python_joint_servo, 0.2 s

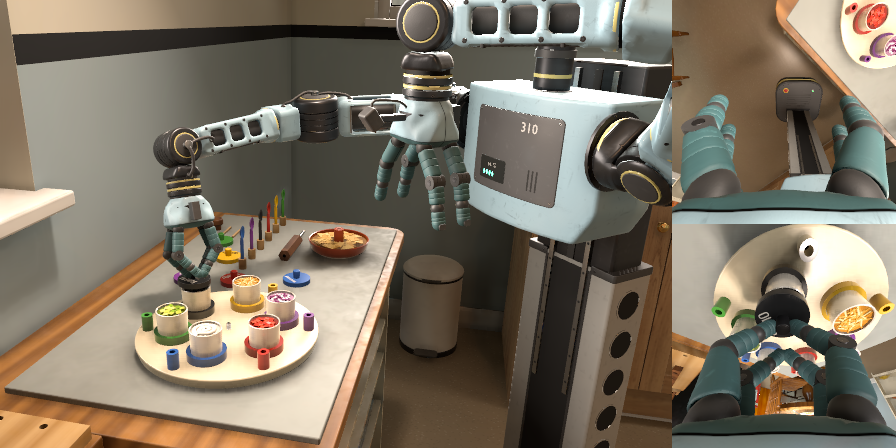R joints 87 34 -93 50 -71 81 10, 609 -243 124, -2 31 -95, -100 -7 0, 9, tips 19 -13 130, 19 11 130, -19 5 130, -19 -5 130. L joints 142 38 -119 106 -50 87 -33, 411 140 335, 0 0 -100, 0 -100 0, 112, tips 19 66 131, 19 -66 131, -19 -66 131, -19 66 131. Torso joints 668. Base. Camera 854 746 561, -44 -83 -33, -89 46 2
right.servo_j([1.518, 0.597, -1.623, 0.876, -1.242, 1.419, 0.171])
right.gripper.move(0.009)
right.move_thumb(0.019, -0.013, 0.130)
right.move_index(0.019, 0.011, 0.130)
right.move_middle(-0.019, 0.005, 0.130)
right.move_ring(-0.019, -0.005, 0.130)
left.servo_j([2.483, 0.655, -2.069, 1.848, -0.878, 1.525, -0.577])
left.gripper.move(0.112)
left.move_thumb(0.019, 0.066, 0.131)
left.move_index(0.019, -0.066, 0.131)
left.move_middle(-0.019, -0.066, 0.131)
left.move_ring(-0.019, 0.066, 0.131)
torso.move(0.668)
base.move(0.000, 0.000, 0.000)

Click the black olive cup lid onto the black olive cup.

right.servo_j([1.509, 0.610, -1.625, 0.892, -1.244, 1.408, 0.172])
right.gripper.move(0.000)
right.move_thumb(0.019, 0.005, 0.121)
right.move_index(0.019, -0.018, 0.113)
right.move_middle(-0.019, -0.021, 0.112)
right.move_ring(-0.019, 0.021, 0.112)
